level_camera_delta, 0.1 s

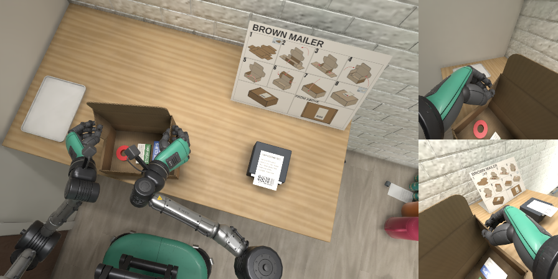R -110 831 241, -23 66 71, 94 -5 35, 0, tips 19 43 123, 21 59 127, 5 54 125, -12 46 120, -27 50 110. L -323 827 250, 32 68 66, 87 7 -49, 0, tips 21 -44 123, 22 -62 127, 3 -53 126, -13 -49 122, -27 -51 109. Base. Camera 1874, 0 97 25, 100 0 0

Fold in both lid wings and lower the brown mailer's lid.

R493509488509496500500t499519491i499481493m500493497r500500500l500501500 L504510485509501499500t499481491i499519494m502509496r500500500l500500500 B500500500
